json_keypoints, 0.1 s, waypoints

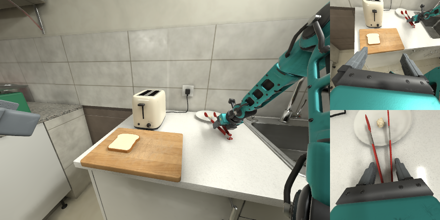R 406 -624 25, 58 -37 -72, -54 -84 0, 54. L 361 51 265, 38 -74 -56, -89 -46 0, 94. Camera 117 -52 327, 78 -52 -35, -56 -83 0
{"right": {"points": [336.0, -578.8, 111.9, 425.8, -592.5, 25.2, 385.8, -654.8, 25.2]}, "left": {"points": [315.2, 139.6, 332.1, 310.6, 24.9, 265.1, 411.8, 77.5, 265.2]}}

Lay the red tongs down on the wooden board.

{"right": {"points": [334.5, -578.6, 109.1, 425.0, -592.0, 23.1, 385.5, -654.7, 23.1]}, "left": {"points": [315.3, 139.8, 332.0, 310.7, 25.1, 265.1, 411.8, 77.6, 265.2]}}
